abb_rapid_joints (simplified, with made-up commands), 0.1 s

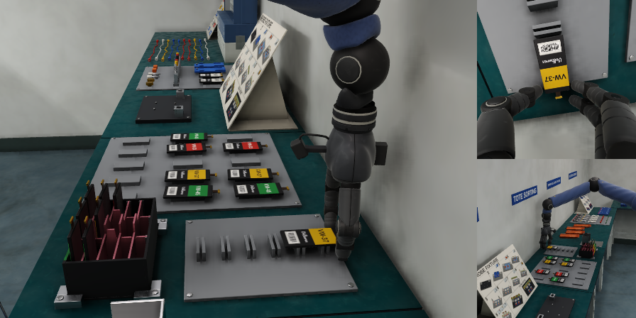R joints 111 45 -127 84 -68 17 61, 861 -447 27, 1 2 -100, 40 92 2, 51, tips 0 -37 177, 15 36 178, -15 36 178. Torso joints 593. Camera 535 -1006 416, 25 89 -39, 96 -27 0
MoveAbsJ [110.5,44.6,-126.9,83.7,-68.2,17.0,61.2], v10, fine, tool0;
g_MoveTo 50.7;
Set_thumb [0.0,-37.3,176.7];
Set_index [15.2,36.1,178.5];
Set_middle [-15.2,35.7,178.1];
Set_torso [593.0];

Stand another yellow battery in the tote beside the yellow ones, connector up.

MoveAbsJ [110.5,44.5,-126.9,83.7,-68.2,17.0,61.1], v10, fine, tool0;
g_MoveTo 49.2;
Set_thumb [0.0,-35.4,176.7];
Set_index [15.2,33.7,178.5];
Set_middle [-15.2,33.8,178.0];
